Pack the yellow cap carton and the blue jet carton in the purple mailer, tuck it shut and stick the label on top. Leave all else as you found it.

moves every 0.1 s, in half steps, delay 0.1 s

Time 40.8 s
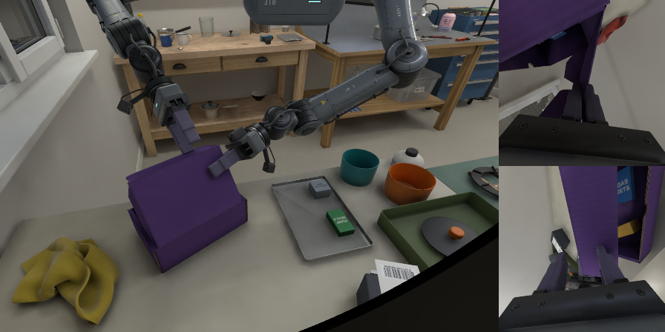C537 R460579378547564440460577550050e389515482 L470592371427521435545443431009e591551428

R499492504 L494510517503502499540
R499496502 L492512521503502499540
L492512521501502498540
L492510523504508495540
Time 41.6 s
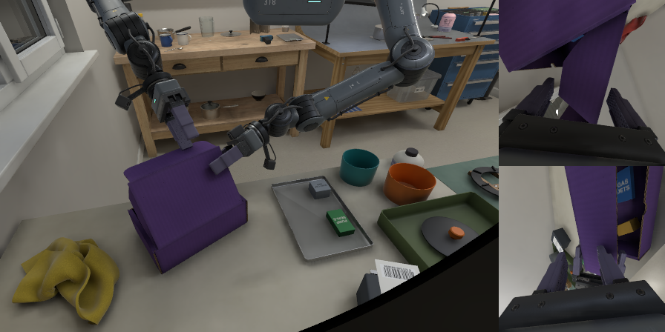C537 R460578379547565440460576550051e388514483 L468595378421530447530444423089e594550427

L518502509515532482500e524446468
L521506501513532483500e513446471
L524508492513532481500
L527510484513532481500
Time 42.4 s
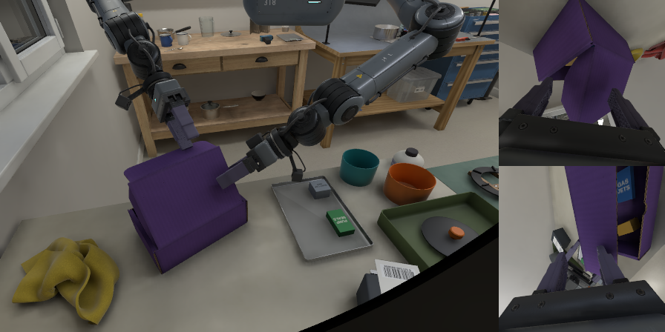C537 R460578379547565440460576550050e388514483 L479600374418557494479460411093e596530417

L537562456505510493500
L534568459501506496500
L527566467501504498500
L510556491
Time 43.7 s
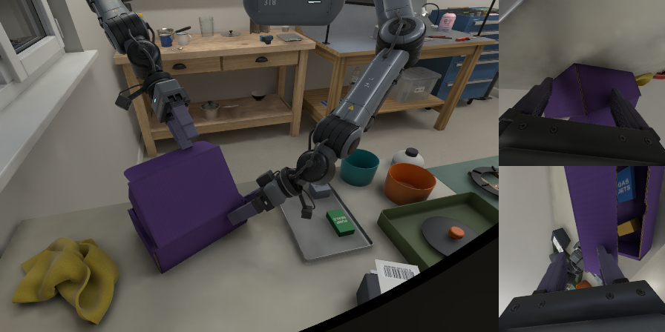C537 R460578379547565440460576550051e388514483 L485620368421561502470464411094e581537420

R494534500500502500500
R494544498502502501500
R499546496505502504500
R503546492508502507500
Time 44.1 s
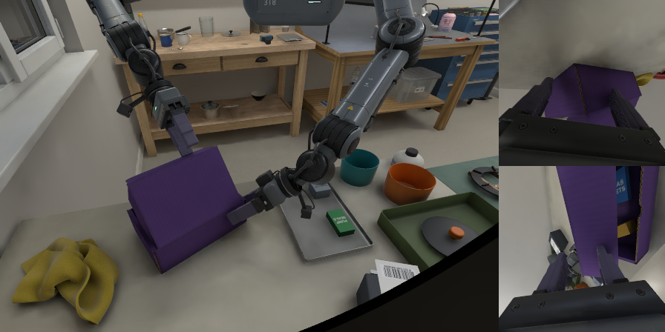C537 R459583379547565440460576551050e389516482 L485620369421561502470464411094e581537420

R505546491514500509500e516508463
R505548493517500513500e519502454
R502548494520500516500e522504453
R501550498521500518500
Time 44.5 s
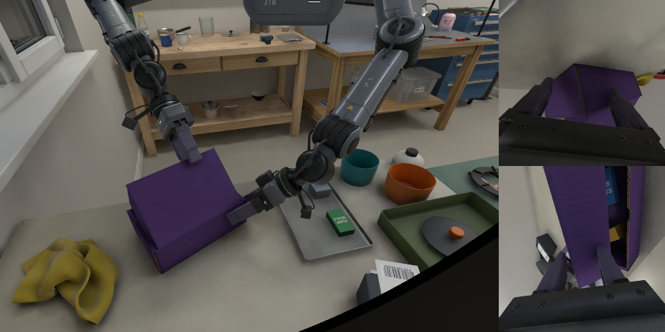C537 R460592378543572445456569557051e392518475 L485620368421561502470465411094e581537420

R499548502521502518508
R499546504519502513500
R497540508512500509500
R493524512502500501500
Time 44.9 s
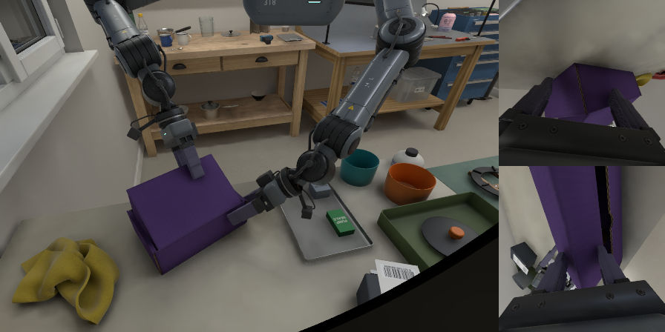C537 R459602378532585459448552567052e397519466 L485620368421561502471464411094e581537420

R489508517492500493500
R484494522483500487500
R480492525478500484500
R482508521480500484500
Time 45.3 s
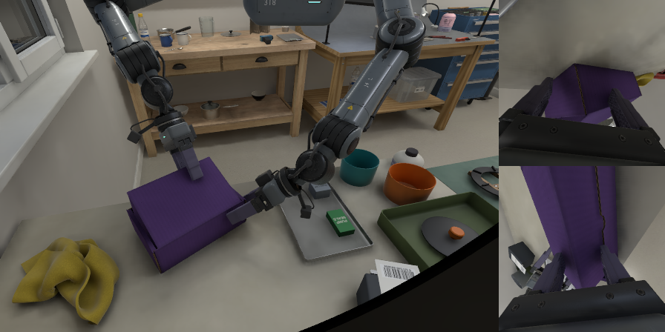C537 R457605382535582455450557565060e394520472 L484621369421561503470465411093e581537420

R486530514483500487500
R491542512488500491500
R494544511490500492500
R495542507494500493500
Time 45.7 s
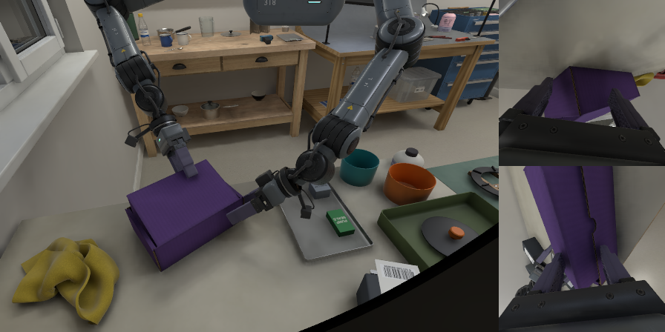C537 R454609385542572445456570556060e391523481 L485620369421561503470465412093e581537420

R498540506497500497500
R499530502
R499522502
R500514500
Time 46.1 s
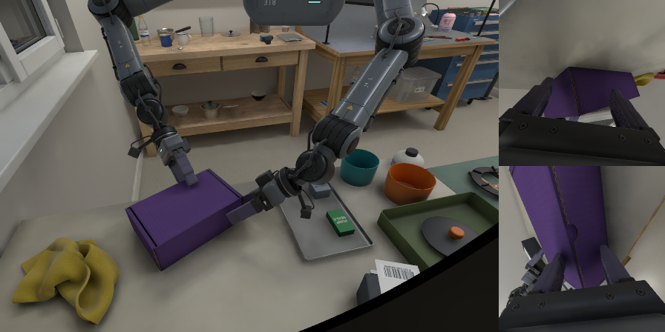C537 R453617386545568442458573554060e392526481 L485620369421561503470465412093e581537420

hold
hold
R494488511 L515488488500502500500
R487468519 L528468481
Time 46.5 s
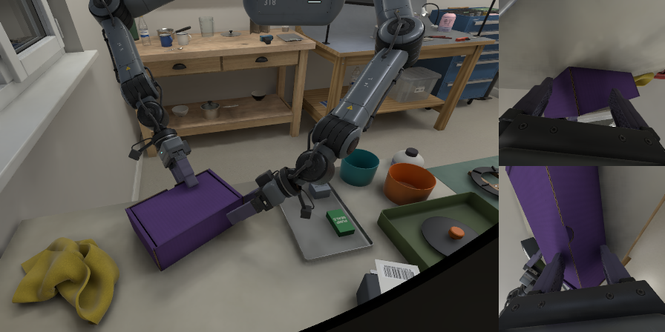C537 R453618386545568442458574553060e392527481 L485620369421561503470465412093e581537420

R478446524 L535442485
R476438530500500500500 L537424497501500498496
R480446527 L547418500495496496500e590440480
R487462519 L555428495488492493489
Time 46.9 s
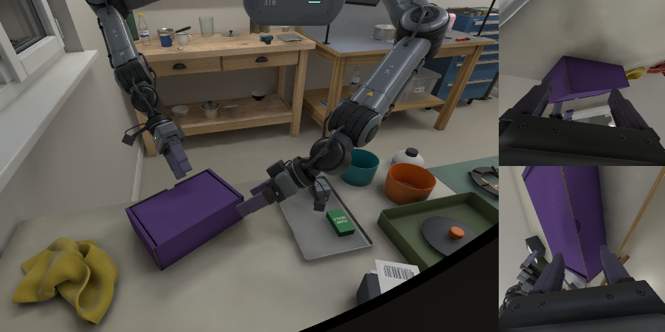C537 R449608392545568442458573554060e388520489 L492609366421562503469465412093e592530417

R495480509 L564452483483486489500
L563476474479482488481
R500500500 L562490470477480487500
L563492468475478487492
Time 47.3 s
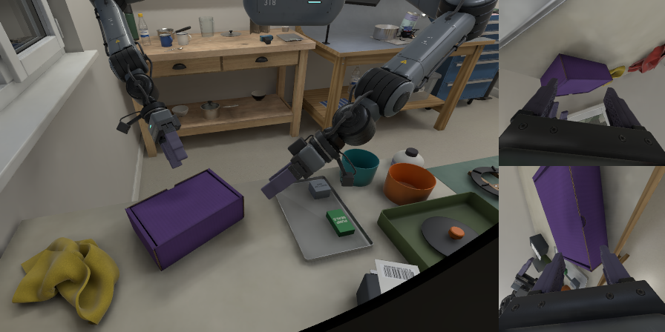C537 R447602394545568442458573554060e386517493 L505598363426567487475456414074e610520416

L562494470475478487500
L562496471476480485493e539482510
L562498470476480485500e533486510
L563500468475478487492e532492512
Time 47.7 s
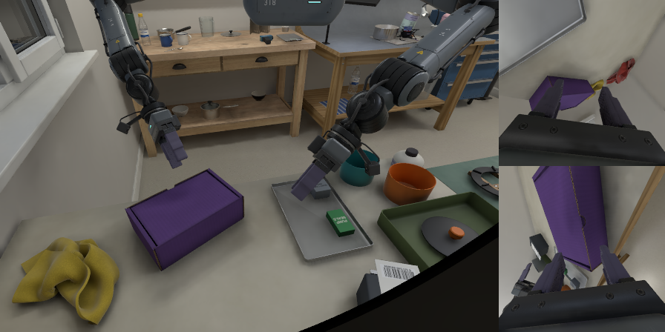C537 R447603394545568442458573554060e386517493 L517597357436569466482444419060e620517418

L567508469476478485500
L569508468476480485492
L573512465475480487500
L577518464475478487493
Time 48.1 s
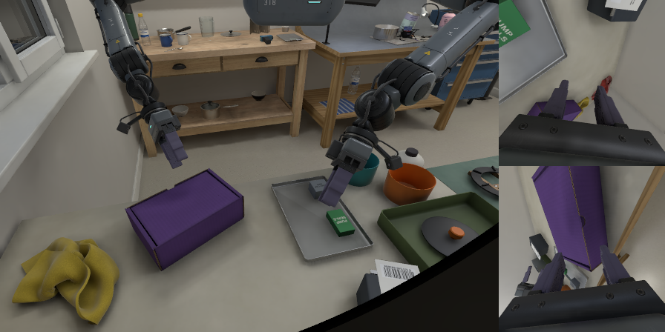C537 R447603394545568442458573554060e386517493 L533597349453566442488430430043e627516421

L580526461476478485500e515514512
L586530457476478485493e509516510
L585534454475480487500e502520507
L579536454479482488500e492526504
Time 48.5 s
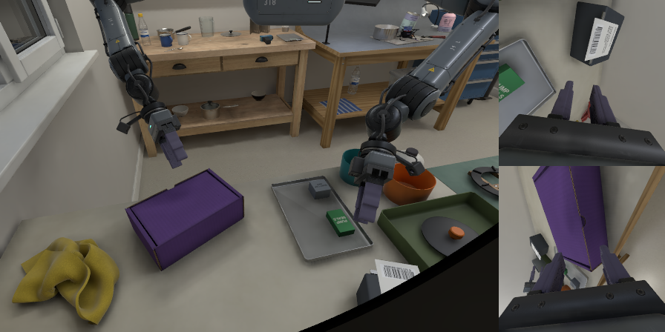C537 R447602394545568442458573554060e386517492 L551602340471558424490419442029e630520424

L549534458486488493500e480526497
L520526463492494497500
L504516478496498499500
hold
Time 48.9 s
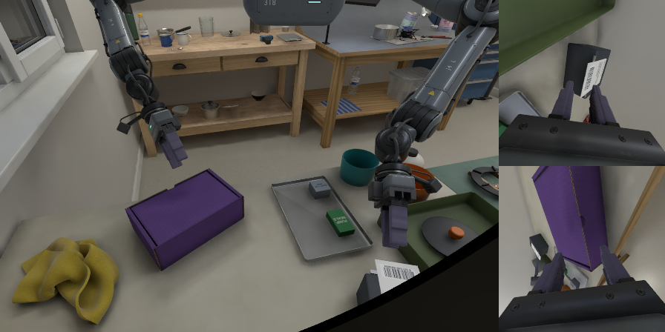C537 R447603394545568442458573554060e386517492 L562610331482550416490414451029e626525423

hold
hold
L497502486
L493506474
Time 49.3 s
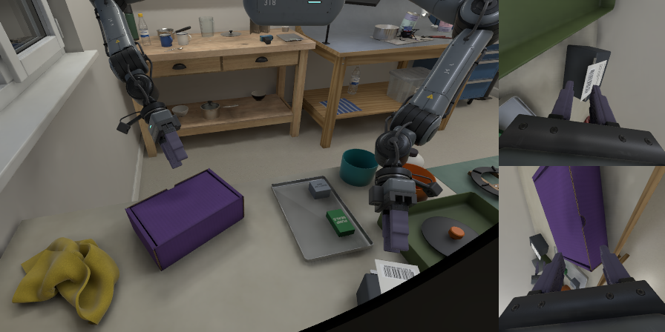C537 R447603394545568442458573554060e386517493 L563610330482550415490413451029e626526423

L490506469
L494506470
L495504473
L496500477500500500471
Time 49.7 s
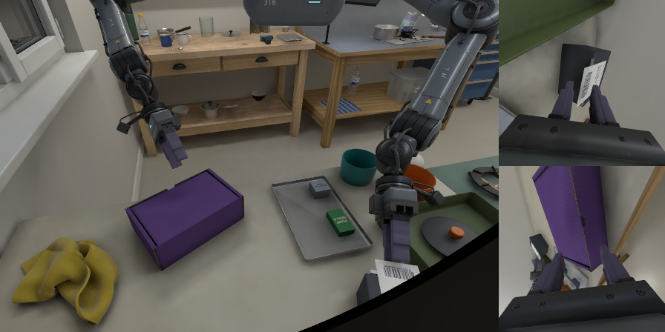C537 R447603394545568442458573554060e386517493 L561611324482550415490413451029e621528422

L496494488
L499490496
L500490500
L500490500
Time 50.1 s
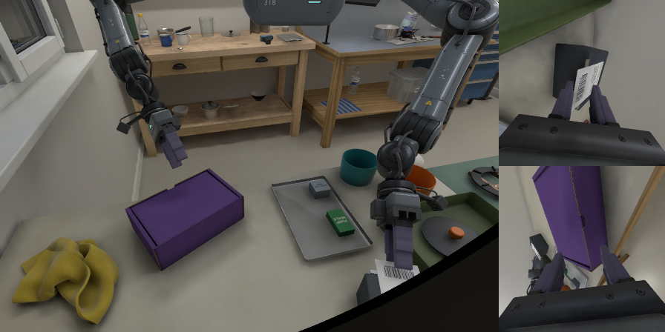C537 R447603394545568442458573554060e386517493 L560611321482550415490413451029e619528421

hold
hold
hold
R496494492500508500492 L504480508
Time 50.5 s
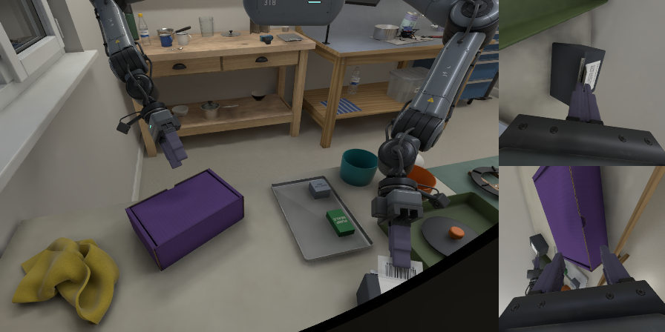C537 R447603394545568442458573554060e386517493 L560609321482550415490413451000e619527421

R493488485500516500477 L505456515e530466500
R490482475498524499500 L506432524e542454502
R486476467498530499469 L499422525e546450508
R487474465498532499500 L469432533500506500500
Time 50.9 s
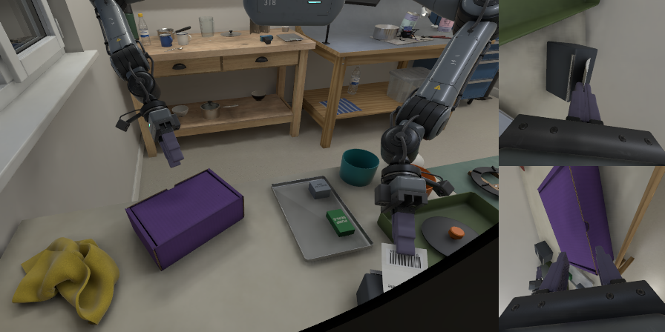C537 R446600391538568437464573558039e386517492 L561601324482550415490413451000e625521421

R485474465498532499484 L436454541500512500500
R482474468500532500500 L410476542500516500500
R486474469500530500492 L400492540500518500500e466498483
R490482475498524499500 L398500541500520500500e458498480
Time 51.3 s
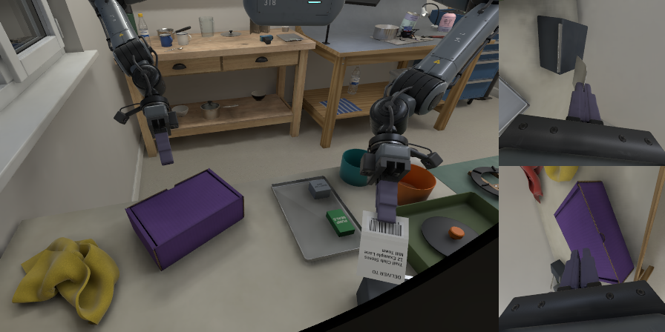C537 R442594383522567429480574564007e387517490 L549590332476550417486413452000e627516421

R492488482498516499500e504496484 L398500541500520500500
R495494492500508500500e502494490 L398500541500518500500
L396500541500518500500
L397502543502520501500
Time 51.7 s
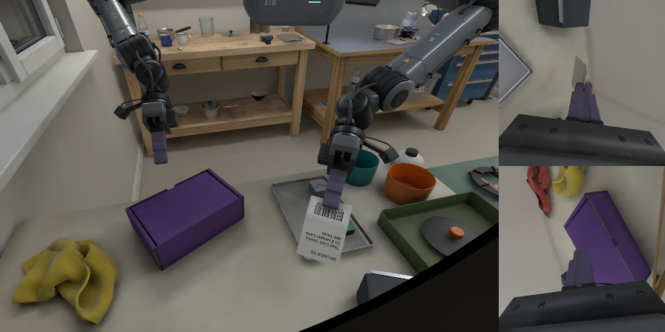C537 R441591379513566426488575565000e387517487 L527590341464550421479413455000e617517417

L397502543502520501500
L399502542500518500500e440506489
L399500542500518500500e438504490
L398498539500520500500e434508493
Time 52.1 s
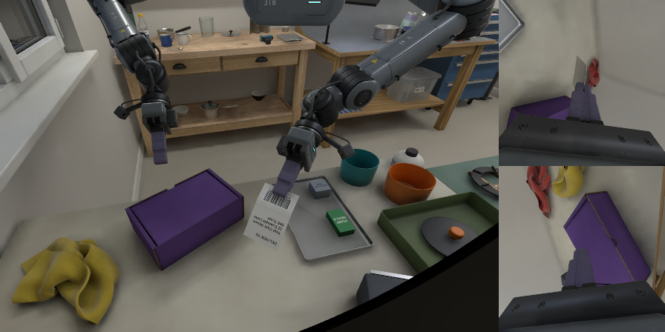C537 R441592379513567427488575566000e387517487 L507590349454550427473414457000e605519415

L399502542500520500500e436508496
L399500544499518502500e432508499
L399500544500518500500
R500498500 L399500542500520500500
